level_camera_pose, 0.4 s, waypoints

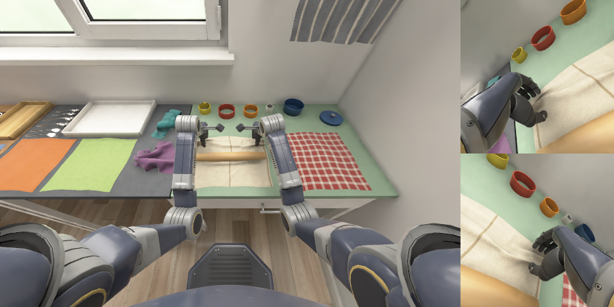R 122 549 498, 0 100 3, 0 -3 100, 33, tips 14 23 123, 23 71 127, 4 71 126, -13 71 122, -28 74 110. L -122 548 495, 0 100 3, 0 3 -100, 41, tips 15 -19 124, 21 -75 125, 4 -75 125, -12 -75 122, -28 -77 110. Base. Head 0 53. Camera 1379, 0 80 60, 100 0 0
R531637374500600503500497600033t500500500i500500500m500500500r500500500l500500500 L470637374500600503500503400041t500500500i500500500m500500500r500500500l500500500 B500500500 E500500

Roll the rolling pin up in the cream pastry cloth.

R531638374500600503500497600046t500493500i499506499m500507500r500507500l500506500 L469638374500600503500503400046t500503500i500498500m500497500r500498500l500498500
